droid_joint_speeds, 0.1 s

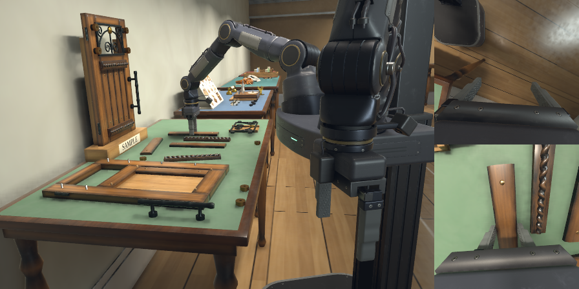R joints 52 57 -2 57 -14 51 -25, 402 -647 26, -1 1 -100, 35 94 0, 46. L joints 42 23 -14 107 -11 35 -46, 282 519 134, 0 0 -100, 0 100 0, 110. Torso joints 579. Base. Camera 517 934 385, -14 -96 -26, -99 15 -4

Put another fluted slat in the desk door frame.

[-0.27, -0.44, -0.06, 0.61, -0.01, -0.13, 0.30, 0.61, 0.00, 0.00, 0.00, 0.00, 0.00, 0.00, 0.00, 0.00, -0.001, 0.000, 0.000, 0.00]
